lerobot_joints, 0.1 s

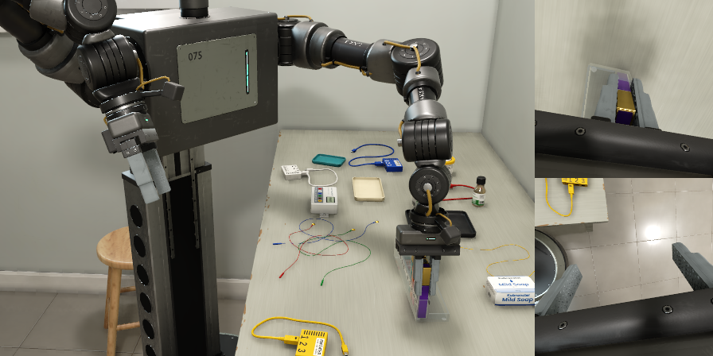R joints -14 132 23 143 -47 2 -65, 419 -348 1122, 43 6 -90, 73 -62 30, 110. L joints 90 7 -115 66 -57 7 -71, 642 85 855, 14 -13 -98, -68 -73 0, 15. Torso joints 745. Camera 1172 -783 1500, -69 61 -39, 67 75 -1
{"right_j1.pos": -14.3, "right_j2.pos": 132.4, "right_j3.pos": 23.0, "right_j4.pos": 143.0, "right_j5.pos": -47.1, "right_j6.pos": 1.8, "right_j7.pos": -65.4, "right_grip.pos": 100, "left_j1.pos": 90.2, "left_j2.pos": 7.2, "left_j3.pos": -115.1, "left_j4.pos": 65.8, "left_j5.pos": -56.6, "left_j6.pos": 6.9, "left_j7.pos": -71.0, "left_grip.pos": 14, "t1.pos": 744.7}

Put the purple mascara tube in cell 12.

{"right_j1.pos": -14.3, "right_j2.pos": 132.4, "right_j3.pos": 23.0, "right_j4.pos": 143.0, "right_j5.pos": -47.1, "right_j6.pos": 1.8, "right_j7.pos": -65.4, "right_grip.pos": 100, "left_j1.pos": 90.2, "left_j2.pos": 7.4, "left_j3.pos": -115.1, "left_j4.pos": 66.0, "left_j5.pos": -56.6, "left_j6.pos": 6.7, "left_j7.pos": -70.9, "left_grip.pos": 33, "t1.pos": 744.7}
